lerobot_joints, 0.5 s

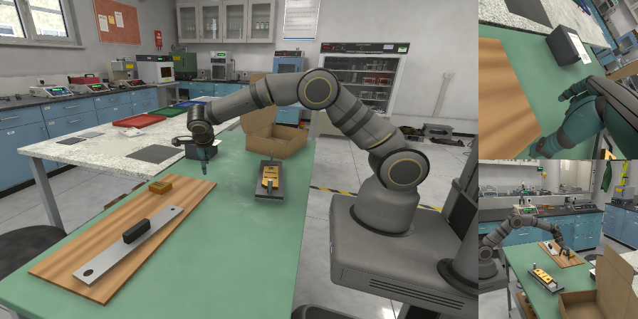R joints -5 44 -1 70 -41 65 90, 597 -61 881, -7 -3 -100, 35 -94 0, 50, tips 13 -3 105, 12 81 105, 5 37 62. Torso joints 480. Base. Camera 253 618 1224, 29 -88 -39, -95 -32 2
{"j1.pos": -5.0, "j2.pos": 44.1, "j3.pos": -0.9, "j4.pos": 70.2, "j5.pos": -40.7, "j6.pos": 64.6, "j7.pos": 89.9, "grip.pos": 62, "thumb_x.pos": 12.7, "thumb_y.pos": -3.2, "thumb_z.pos": 104.7, "index_x.pos": 12.3, "index_y.pos": 81.3, "index_z.pos": 105.3, "middle_x.pos": 5.3, "middle_y.pos": 36.9, "middle_z.pos": 61.9, "t1.pos": 480.3, "forward.pos": 0.0, "left.pos": 0.0, "turn_left.pos": 0.0}

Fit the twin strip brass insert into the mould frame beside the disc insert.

{"j1.pos": -2.3, "j2.pos": 44.0, "j3.pos": 4.1, "j4.pos": 70.3, "j5.pos": -43.2, "j6.pos": 49.5, "j7.pos": 72.0, "grip.pos": 61, "thumb_x.pos": 13.3, "thumb_y.pos": -3.3, "thumb_z.pos": 104.7, "index_x.pos": 12.2, "index_y.pos": 81.2, "index_z.pos": 105.3, "middle_x.pos": 5.3, "middle_y.pos": 36.9, "middle_z.pos": 62.0, "t1.pos": 480.3, "forward.pos": 0.0, "left.pos": 0.1, "turn_left.pos": 0.0}
